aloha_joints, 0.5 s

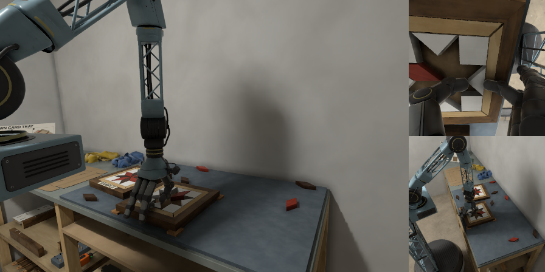R joints 18 45 6 134 -44 7 -139, 468 -88 44, -6 1 -100, -98 20 6, 28, tips 0 -28 157, 30 94 176, 0 23 160, -30 104 173. Torso joints 666. Base. Camera -181 -535 420, 92 36 -17, 36 -93 -4
[0.315, 0.783, 0.111, 2.340, -0.760, 0.117, -2.419, 0.18, 0.000, -0.028, 0.157, 0.030, 0.094, 0.176, 0.000, 0.023, 0.160, -0.030, 0.104, 0.173, 0.666, 0.000, 0.000, 0.000]

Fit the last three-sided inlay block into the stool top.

[0.312, 0.784, 0.108, 2.340, -0.761, 0.115, -2.417, 0.23, 0.000, -0.031, 0.158, 0.030, 0.098, 0.174, 0.000, 0.028, 0.160, -0.030, 0.106, 0.171, 0.666, 0.000, 0.000, 0.000]
